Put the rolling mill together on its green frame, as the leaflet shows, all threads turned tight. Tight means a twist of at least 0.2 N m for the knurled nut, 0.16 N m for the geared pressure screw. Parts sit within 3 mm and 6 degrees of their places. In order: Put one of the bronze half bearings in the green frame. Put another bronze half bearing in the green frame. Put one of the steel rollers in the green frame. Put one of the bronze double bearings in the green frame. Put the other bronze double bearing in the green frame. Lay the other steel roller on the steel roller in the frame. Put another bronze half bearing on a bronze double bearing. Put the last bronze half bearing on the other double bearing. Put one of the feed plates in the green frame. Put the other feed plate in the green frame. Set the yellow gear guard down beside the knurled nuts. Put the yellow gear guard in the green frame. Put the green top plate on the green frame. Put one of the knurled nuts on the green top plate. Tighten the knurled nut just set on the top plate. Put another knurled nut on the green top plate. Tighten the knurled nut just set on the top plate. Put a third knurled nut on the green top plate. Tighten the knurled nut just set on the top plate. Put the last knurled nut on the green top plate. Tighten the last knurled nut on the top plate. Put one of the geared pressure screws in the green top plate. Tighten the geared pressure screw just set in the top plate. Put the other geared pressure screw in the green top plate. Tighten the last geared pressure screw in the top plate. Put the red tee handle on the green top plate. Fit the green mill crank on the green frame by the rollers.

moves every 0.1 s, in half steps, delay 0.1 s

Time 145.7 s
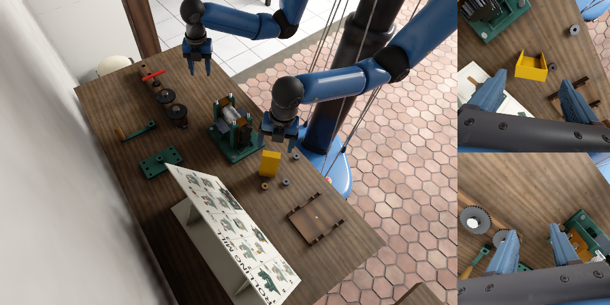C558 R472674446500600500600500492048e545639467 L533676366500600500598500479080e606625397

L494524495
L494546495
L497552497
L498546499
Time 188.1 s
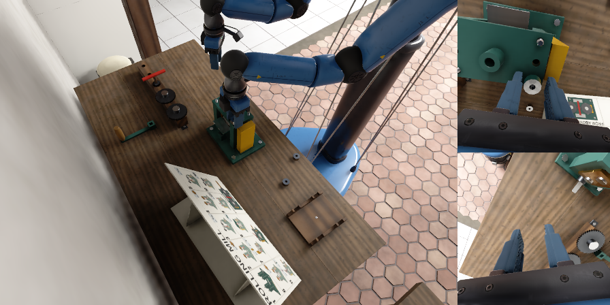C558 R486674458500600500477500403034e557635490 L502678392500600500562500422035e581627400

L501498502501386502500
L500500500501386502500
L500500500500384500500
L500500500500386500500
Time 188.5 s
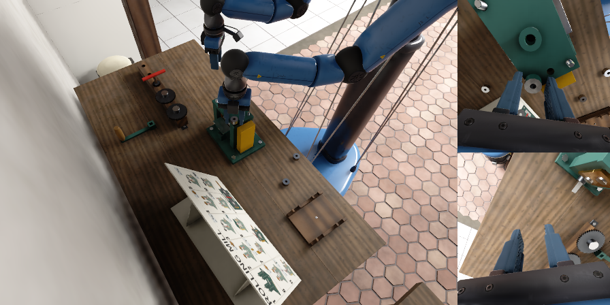C558 R486674458500600500477500403034e557635490 L502677393500600499600500497035e582627400

L500500500500386500500
L500500500500386500500
L500498500500394500465
L500498500500434500500
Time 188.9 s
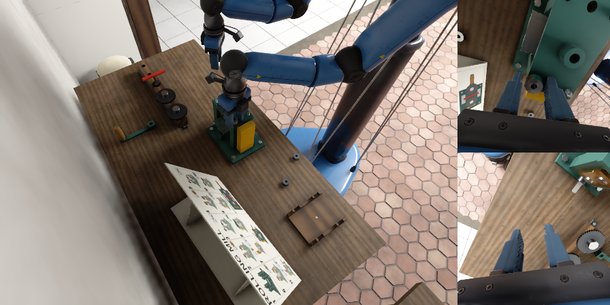C558 R486674458500600500477500403034e557635490 L502678393501600500566500575035e581626400

hold
L500500500498496501500
hold
hold
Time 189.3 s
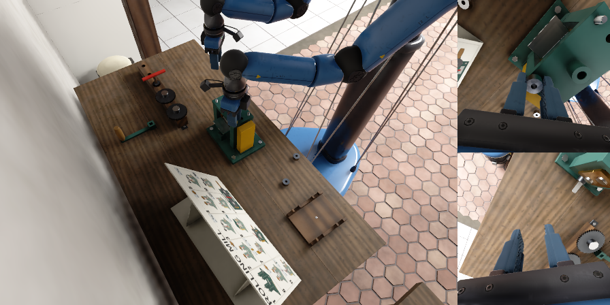C558 R486674458500600500477500403034e557635490 L502678393501600499541500591024e581626400

L499500498500508500500
L499500498500550500500
L500500500500592500500
L500500500500610500500
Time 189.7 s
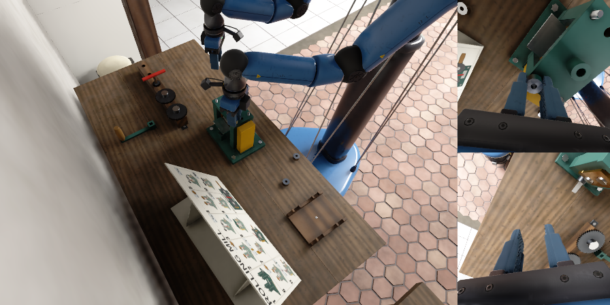C558 R486674458500600500477500403034e557635490 L502678393501600499555500583023e581626400

L500500500502614499500
L502500499502616499500
L502500499500614500500
L502500499500614500500
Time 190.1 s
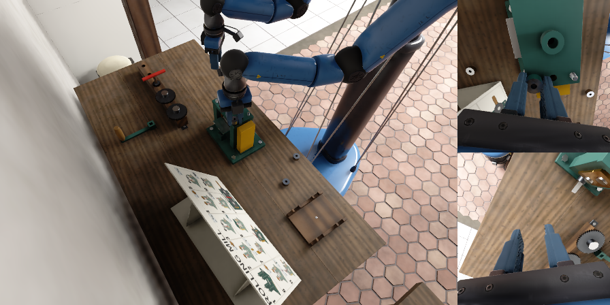C558 R486674458500600500477500403034e557635490 L502678393500600499599500513023e581627400

L502500499499614498500
L504500499499614498500
L504500499499616498500
L504500499499616498500
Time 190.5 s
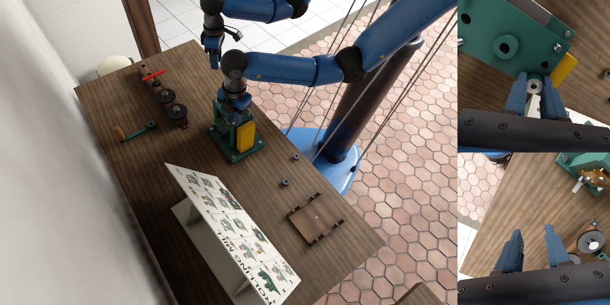C558 R486674458500600500477500403034e557635490 L502678393500600499574500432023e582627400

L504500499499614498500
L504500499499614498500
L503500497499614498500
L505500496499614498500
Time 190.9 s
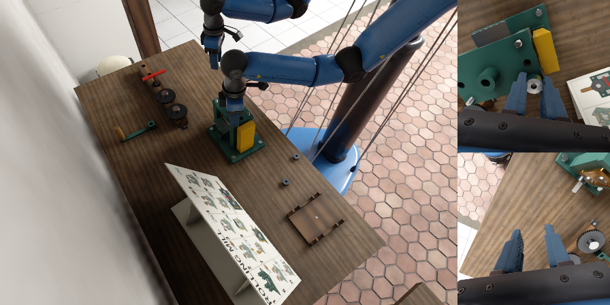C558 R486674458500600499477500403034e557635490 L502678393500600500495500400023e582627400

L505500496499614498500
L503500497499614498500
L503500495499614498500
L503500495498614499500
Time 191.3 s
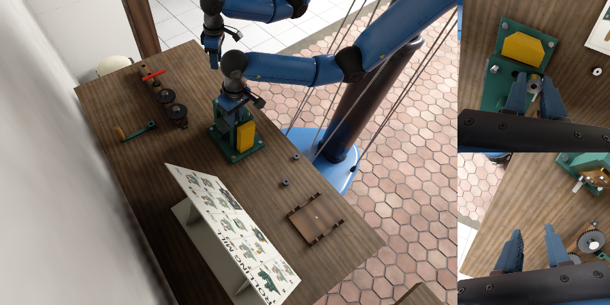C558 R486674458500600499477499403034e557635490 L502678393500600500421500439023e582627400

L503500495498614499500
L503500495499614498500
L501500496500614500500
L501500496500614500500
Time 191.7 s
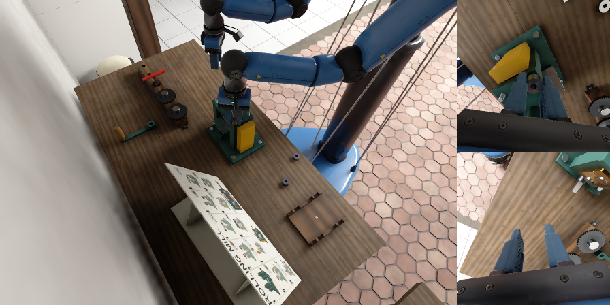C558 R486674458500600499477499403034e557635490 L502678393500600500402500522023e582627400

L501500496498608501512
L501500496498566501500
L501500496500522500500
hold
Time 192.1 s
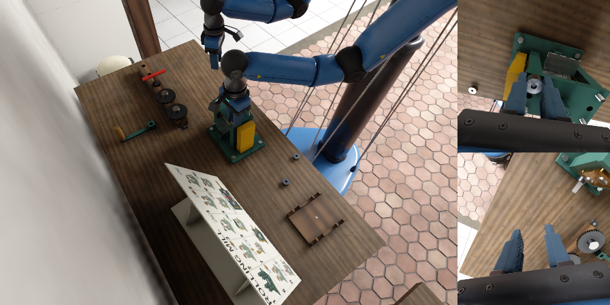C558 R486674458500600499477499403034e557635490 L502678393500600500441500581023e582627400

hold
hold
L500498500500492500500
L501498502500452500500
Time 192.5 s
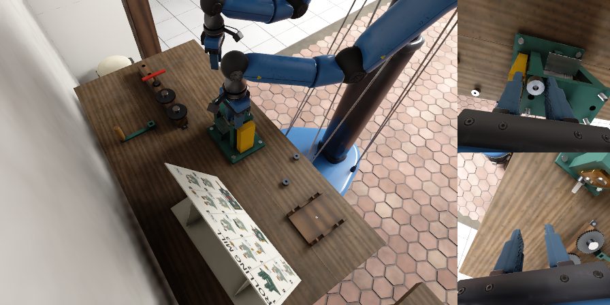C558 R486674457500600500477500403034e557635490 L502678392500600500442500581035e582627400

L501498502500408500500
L500500500500390500500
L500500500500386500500
L502500499500384500500
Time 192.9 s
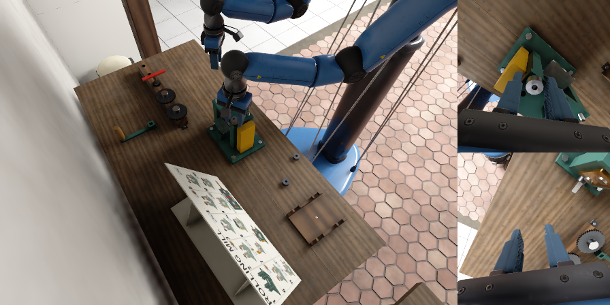C558 R486674458500600500477500403034e557635490 L502678392500600500407500537035e582627400

L502498499500386500500
L500498500500386500500
L500500500500386500500
L501500502500386500500
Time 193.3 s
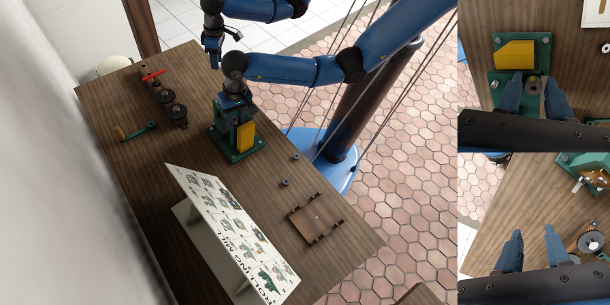C558 R486674458500600500477500403034e557635490 L502678392500600500412500452035e582627400

L502500501500386500500
L502500499500386500500
L500500500500386500500
L500498500500386500500
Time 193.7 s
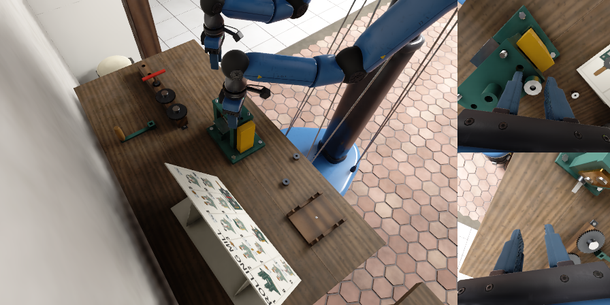C558 R486674458500600500477500403034e557635490 L503678392500600500480500402035e582627400

L501498502500386500500
L501500502500386500500
L500500500500386500500
L500500500500386500500
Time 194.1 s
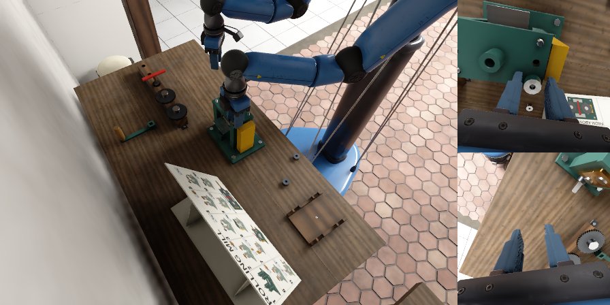C558 R486674458500600500477500403034e557635490 L502678393500600499562499422035e582627400

L500498500500386500500
L500498500501384502500
L498500501499384502500
L500500500500386500500
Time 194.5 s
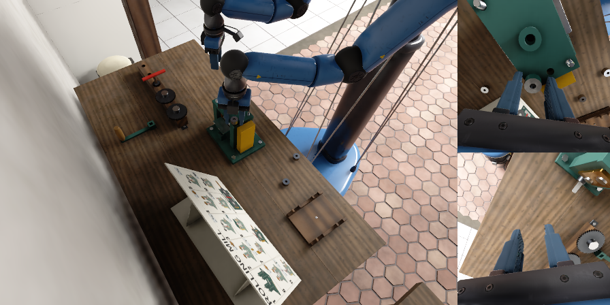C558 R486674458500600500477500403034e557635490 L502678393500600500600500497035e582627400

L500498500500386500500
L500500500500386500500
L500500500500394500465
L500498500500434500500
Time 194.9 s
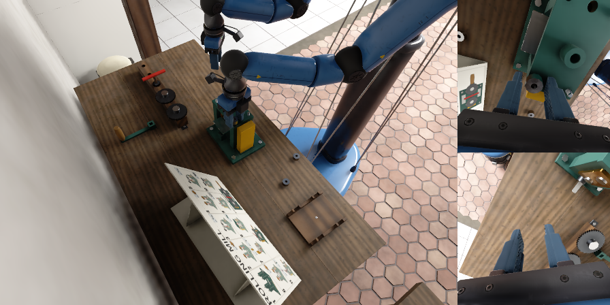C558 R486674458500600500477500403034e557635490 L502678393500600500566500575035e581626400

L500498500500476500500
hold
hold
hold
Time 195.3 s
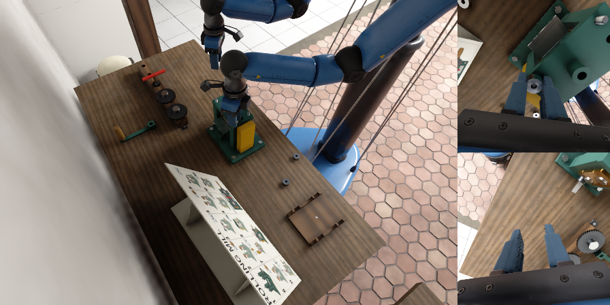C558 R486674458500600500477500403034e557635490 L502678393501600500541500591023e581626400

L499500498499550502500
L500500500500598500500
L500500500500612500500
L500500500500614500500
